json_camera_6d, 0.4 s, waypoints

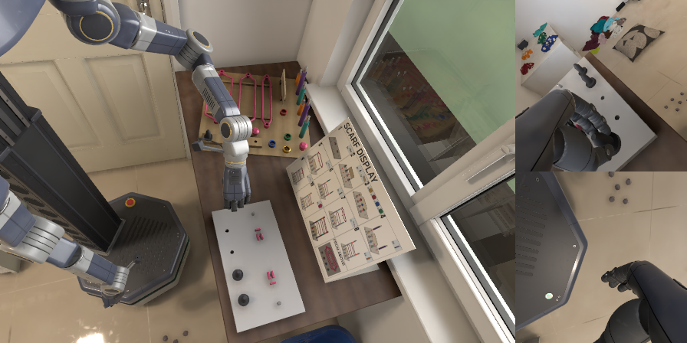R -564 418 1071, -83 0 56, 31 83 45, 96, tips 15 -12 123, 21 106 124, 4 106 125, -13 107 122, -28 104 102. L -87 90 891, -12 52 85, -9 -86 51, 10, tips 15 -35 124, 22 -60 125, 4 -59 126, -13 -53 122, -28 -56 110. Base. Camera 1656, 12 -51 -85
{"right": {"position": [-0.564, 0.418, 1.071], "rotation": [0.467, -0.552, 0.691, 0.314, 0.834, 0.454], "gripper": 0.096, "thumb": [0.015, -0.012, 0.123], "index": [0.021, 0.106, 0.124], "middle": [0.004, 0.106, 0.125], "ring": [-0.013, 0.107, 0.122], "little": [-0.028, 0.104, 0.102]}, "left": {"position": [-0.087, 0.090, 0.891], "rotation": [-0.988, 0.020, -0.150, -0.094, -0.856, 0.508], "gripper": 0.010, "thumb": [0.015, -0.035, 0.124], "index": [0.022, -0.060, 0.125], "middle": [0.004, -0.059, 0.126], "ring": [-0.013, -0.053, 0.122], "little": [-0.028, -0.056, 0.110]}, "base": [0.000, 0.000, 0.000]}

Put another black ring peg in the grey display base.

{"right": {"position": [-0.564, 0.418, 1.071], "rotation": [0.467, -0.552, 0.691, 0.314, 0.834, 0.455], "gripper": 0.096, "thumb": [0.015, -0.012, 0.123], "index": [0.021, 0.106, 0.124], "middle": [0.004, 0.106, 0.125], "ring": [-0.013, 0.107, 0.122], "little": [-0.028, 0.104, 0.102]}, "left": {"position": [-0.074, 0.194, 0.840], "rotation": [-0.990, 0.025, -0.142, -0.095, -0.849, 0.520], "gripper": 0.000, "thumb": [0.015, -0.047, 0.120], "index": [0.021, -0.054, 0.123], "middle": [0.004, -0.053, 0.124], "ring": [-0.013, -0.053, 0.122], "little": [-0.028, -0.056, 0.110]}, "base": [0.000, 0.000, 0.000]}
